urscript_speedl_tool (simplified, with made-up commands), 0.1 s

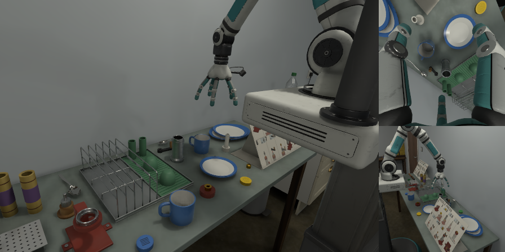R 138 241 968, 0 100 0, -82 0 -57, 158, tips 0 -90 147, 85 -28 147, 53 73 147, -53 73 147, -85 -28 147. Base. Camera 552, 2 37 93, 100 -6 0

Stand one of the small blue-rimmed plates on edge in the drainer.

speedl(in_tool([0.000, 0.000, 0.000, 0.00, 0.00, 0.00]), a=5)
rq_move(0)
set_thumb([0.000, 0.000, 0.000])
set_index([0.000, 0.000, 0.000])
set_middle([0.000, 0.000, 0.000])
set_ring([0.000, 0.000, 0.000])
set_little([0.000, 0.000, 0.000])
set_base([-0.015, 0.248, 0.16])
